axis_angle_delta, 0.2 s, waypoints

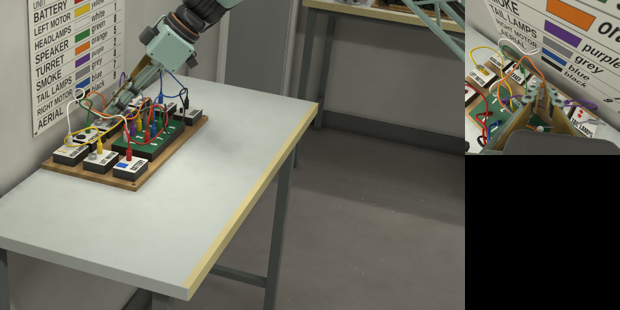R 1086 -329 846, 53 30 -79, 50 -87 0, 11. Camera 309 1178 1577, 27 -86 -44, -94 -34 8

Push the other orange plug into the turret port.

position: -0.1 0.0 0.1; rotation: 0.18 0.77 0.61 0.2; gripper: 1.9
